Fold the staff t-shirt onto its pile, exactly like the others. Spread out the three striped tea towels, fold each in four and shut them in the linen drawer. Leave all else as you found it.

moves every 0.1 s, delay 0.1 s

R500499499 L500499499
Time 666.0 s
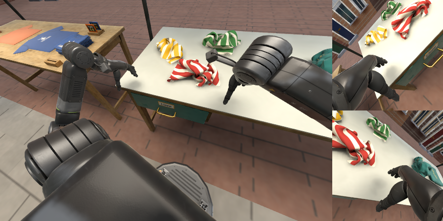C557 R554588324500600500559500581096t515488623i521606624m504606625r487607622l472604602e598560254 L439596357500600500441500419096t515512623i521394624m504394625r487393622l472396602e389594288 E537550

E492498
E471494
E440487
E408480
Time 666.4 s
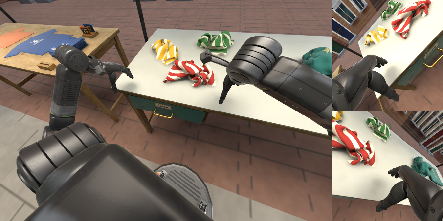C557 R544588329500600500550500586096t515488623i521606624m504606625r487607622l472604602e595560264 L426596349500600500450500414096t515512623i521394624m504394625r487393622l472396602e384594276 E531549

E380475
L501498499 E361471
E352469
E354469
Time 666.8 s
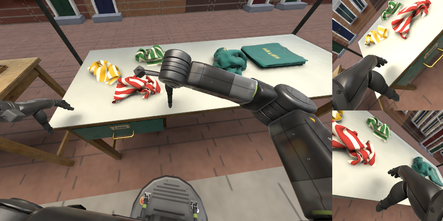C552 R485590336500600500497500600096t515488623i521606624m504606625r487607622l472604602e563562308 L375598292500600500503500400096t515512623i521394624m504394625r487393622l472396602e377596207 E499542

E367471
E389476
E421483
hold
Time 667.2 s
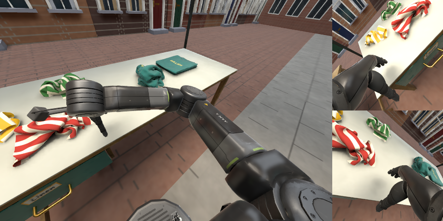C544 R435593314500600500449500586096t515488623i521606624m504606625r487607622l472604602e517565328 L360600222500600500551500414096t515512623i521394624m504394625r487393622l472396602e404599149 E469536

hold
hold
hold
hold
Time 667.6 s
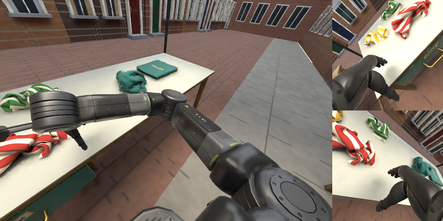C542 R430593310500600500443500582096t515488623i521606624m504606625r487607622l472604602e510565329 L361601212500600500557500418096t515512623i521394624m504394625r487393622l472396602e409599143 E465535

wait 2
R502498500
R502494500e502488500 L501494499e501497500
R502488500e504475500 L502488499e501492500
R501481499501500501500e505465498 L502482499501500501500e501486500
R502478499e505463496 L502478499e500481499
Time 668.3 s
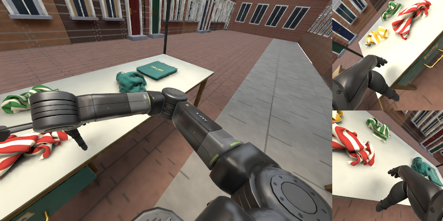C542 R429593311500600500443500582096t515488623i521606624m504606625r487607622l472604602e510562330 L360601213500600500557500418096t515512623i521394624m504394625r487393622l472396602e409600144 E465535

R502473500e505460495 L501473500e498477500
R502473500e505462494 L501473500e497475500
R501476500e504467494 L501476500e499477499
R501478500e503471494 L501478500e500478499
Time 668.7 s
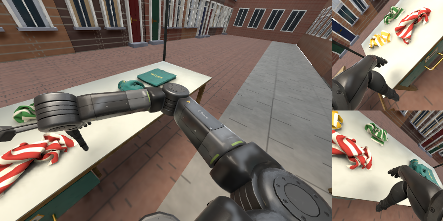C540 R426592315500600501443499582096t515488623i521606624m504606625r487607622l472604602e509556333 L357600217500600501557501418096t515512623i521394624m504394625r487393622l472396602e405601148 E465535

R501479500e503471494 L501478500e500478499
R501480500e503473494 L501479500e501479499
R501479501e503473495 L501478501e501478499
R501478501e503472495 L501477501e500477499
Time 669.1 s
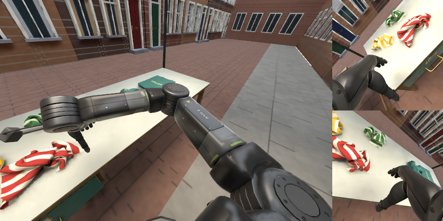C538 R423593319500600501443499582096t515488623i521606624m504606625r487607622l472604602e508554335 L355602221500600501557501418096t515512623i521394624m504394625r487393622l472396602e402601151 E465535

R501479500e502472495 L501478500e501478499
R501479500e502473495 L501479500e501478499
R501479500e502473495 L501478500e501478499
R501478501e501473496 L501478500e500477499
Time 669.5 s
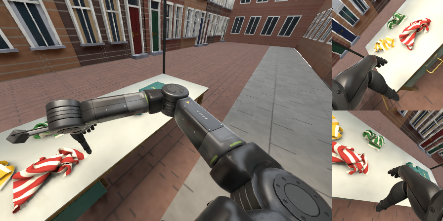C537 R420595323500600501443499582096t515488623i521606624m504606625r487607622l472604602e507551336 L352603225500600501557501418096t515512623i521394624m504394625r487393622l472396602e400601154 E465535

R501478501e501474496 L501478501e500478500
R501479500e501474496 L501479501e500478500
R501479500e500474496 L501478500499500500500e500478500
R501479501e500474497 L502478500e500478500
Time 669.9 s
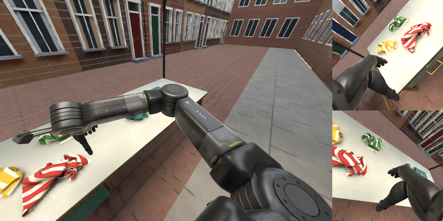C536 R418596325500600501443499582096t515488623i521606624m504606625r487607622l472604602e506549337 L350604227500600501557501418096t515512623i521394624m504394625r487393622l472396602e398601156 E465535

R501479501499500500500e500474497 L501478501e500479500
R501480500e500474497 L501480501e501480500
R501483500e499476498 L501483500e503482500
R501488500e499481498 L501488500e504487500
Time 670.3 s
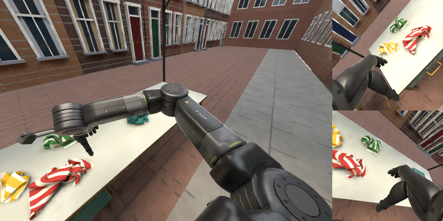C535 R417597327500600500443500582096t515488623i521606624m504606625r487607622l472604602e506548337 L349605229500600500557500418096t515512623i521394624m504394625r487393622l472396602e398602158 E465535

Re499490499 L501494500
hold
hold
hold
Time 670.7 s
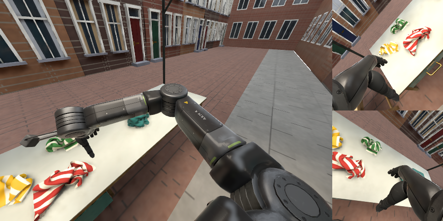C535 R417599327500600500443500582096t515488623i521606624m504606625r487607622l472604602e506549337 L349607229500600500557500418096t515512623i521394624m504394625r487393622l472396602e398604158 E465535

hold
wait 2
R502499498498500500500
R502502494495500501500
R501505489491501502500
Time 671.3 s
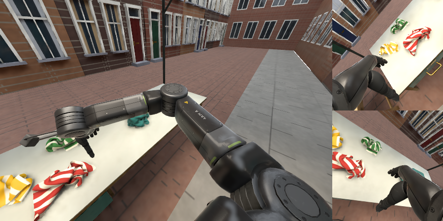C535 R417599326500600498443501582096t515488623i521606624m504606625r487607622l472604602e506550338 L349607229500600500557500418096t515512623i521394624m504394625r487393622l472396602e398604158 E465535

R501507484487501503500
R502508479483501503500
R502508474479502504500e507513504
R502506469474503505500
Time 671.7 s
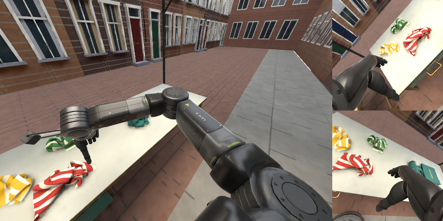C535 R417603318496597478444516581096t515488623i521606624m504606625r487607622l472604602e508555339 L349606229500600500557500418096t515512623i521394624m504394625r487393622l472396602e398604158 E465535

R503502466471504506500
R503497464467505506500
R504492464463506506500
R504485465460508506500e518530503
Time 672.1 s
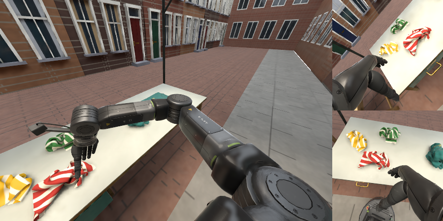C535 R417602304487582444446541573096t515488623i521606624m504606625r487607622l472604602e512562341 L349606229500600500557500418096t515512623i521394624m504394625r487393622l472396602e398603158 E465535

R505477469457510506500e521530502
R506468475454511506500e523533500
R508460484451513505500e526537498
R510454496448514504500e528537496
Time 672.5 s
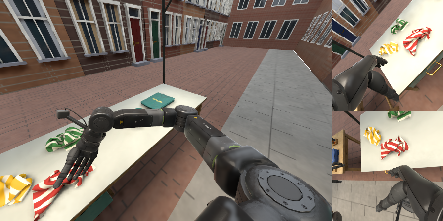C535 R418592289472535411449574545096t515488623i521606624m504606625r487607622l472604602e520576341 L349606229500600500557500418096t515512623i521394624m504394625r487393622l472396602e398604158 E465535

R512451510446515503500e531538493
R515450525445516502500e533536491
R519452540444516501500e536534488
R524457554442516501500e538533486
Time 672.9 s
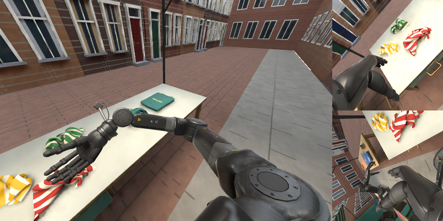C535 R422567295450457425450585485096t515488623i521606624m504606625r487607622l472604602e536594338 L349606229500600500557500418096t515512623i521394624m504394625r487393622l472396602e398603158 E465535

R529465566442516500500e540531483
R534475577441516500500e541528481
R540485583441515500500e542523479
R546497588441515500500e543520477
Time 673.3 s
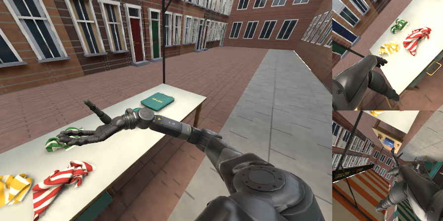C535 R434552326439421493441552438096t515488623i521606624m504606625r487607622l472604602e554604331 L349606229500600500557500418096t515512623i521394624m504394625r487393622l472396602e398603158 E465535

R552508589440515501500e543516476
R556519585441516501500
R560530580442516501500
R564537571443515502500
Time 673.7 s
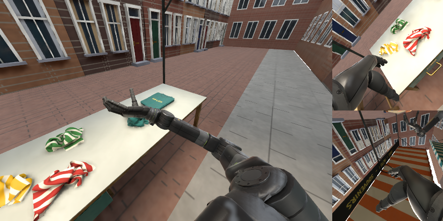C535 R452556360443442558428500431096t515488623i521606624m504606625r487607622l472604602e567608324 L349606229500600500557500418096t515512623i521394624m504394625r487393622l472396602e398604158 E465535

R566543560444515503500
R567547548445516503500e535497477
R565548535446516503500e531496478
R560545521450515502500e527493481
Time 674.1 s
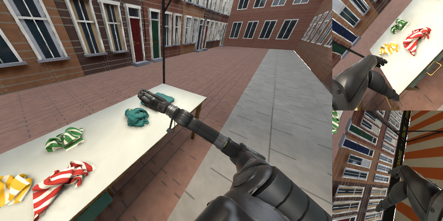C535 R480576387461505592417454467096t515488623i521606624m504606625r487607622l472604602e584606315 L349606229500600500557500418096t515512623i521394624m504394625r487393622l472396602e398604158 E465535

R556539510454515502500e524491485
R551533501459515501500e520491487
R546527495463515500500e516491490
R542522491467514500500e514491492
